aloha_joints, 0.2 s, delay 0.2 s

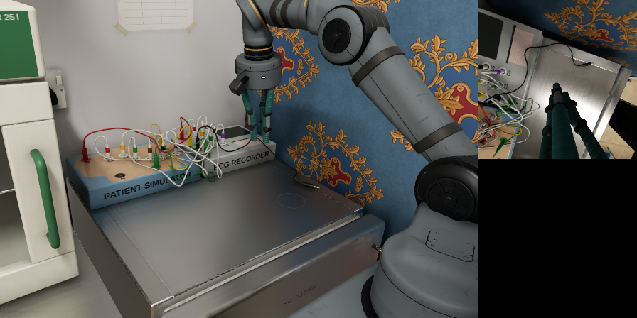R joints 71 -74 44 48 -43 102 1, 587 -180 133, 6 -19 -98, -49 -86 13, 20. Torso joints 688. Camera -55 392 451, 72 -56 -41, -60 -80 5
[1.242, -1.295, 0.769, 0.840, -0.747, 1.787, 0.017, 0.16, 0.688]

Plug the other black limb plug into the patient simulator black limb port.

[1.074, -0.998, 0.820, 0.854, -0.836, 1.970, -0.399, 0.15, 0.688]
